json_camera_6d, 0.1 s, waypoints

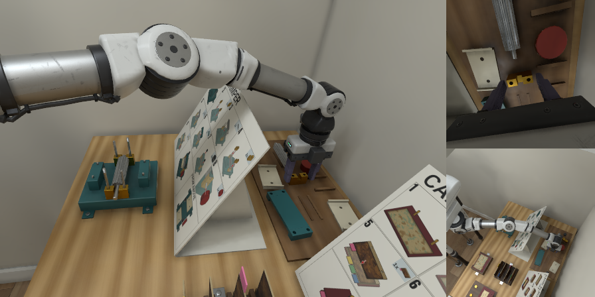R 208 75 700, -8 82 57, 97 -6 23, 62. Base. Camera 480, 7 -82 -57
{"arm": {"position": [0.208, 0.075, 0.700], "rotation": [-0.217, -0.571, 0.792, 0.972, -0.057, 0.226], "gripper": 0.062}, "base": [0.000, 0.000, 0.000]}

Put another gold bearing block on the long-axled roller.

{"arm": {"position": [0.207, 0.074, 0.700], "rotation": [-0.221, -0.568, 0.793, 0.972, -0.060, 0.228], "gripper": 0.038}, "base": [0.000, -0.001, 0.000]}
